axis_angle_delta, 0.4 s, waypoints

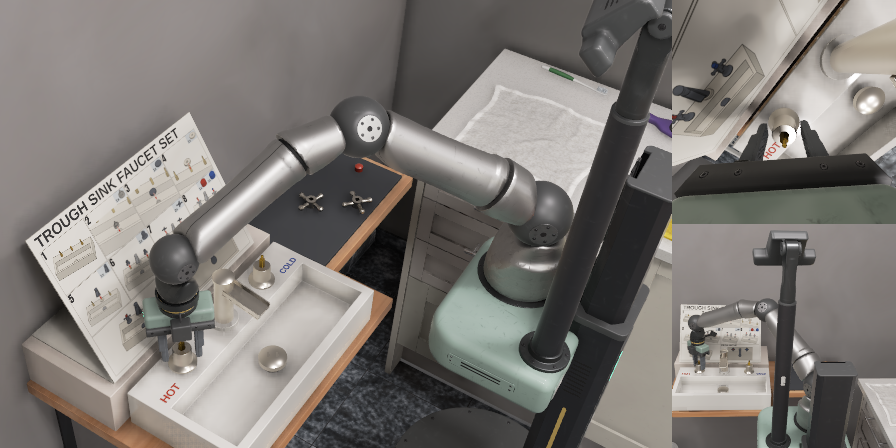R 457 497 122, -1 0 -100, -71 -70 1, 46. Camera -207 1254 1382, 33 -64 -69, -85 -52 7

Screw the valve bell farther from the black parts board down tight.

position: 0.0 0.0 0.0; rotation: -0.01 -0.01 -1.00 15.9; gripper: 0.6
